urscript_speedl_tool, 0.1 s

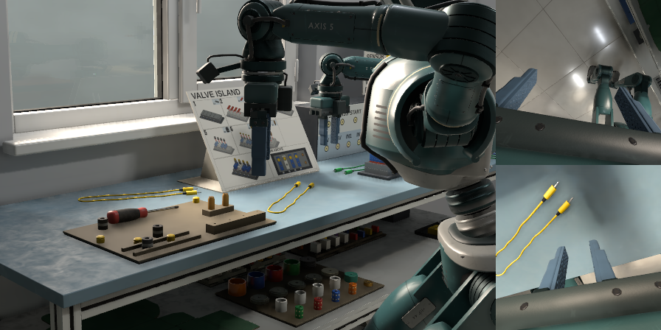R 228 334 1936, 1 100 1, 77 -1 64, 32. L 24 217 1072, 0 100 0, 8 0 100, 110. Base. Camera 475, 0 21 98, 100 -1 0

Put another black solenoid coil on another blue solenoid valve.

speedl(in_tool([-0.050, -0.290, 0.001, 0.00, 0.00, 0.00]), a=5) # right
rq_move(182) # right
speedl(in_tool([0.000, 0.000, 0.000, 0.00, 0.00, 0.00]), a=5) # left
rq_move(0) # left
set_base([0.000, 0.000, 0.00])
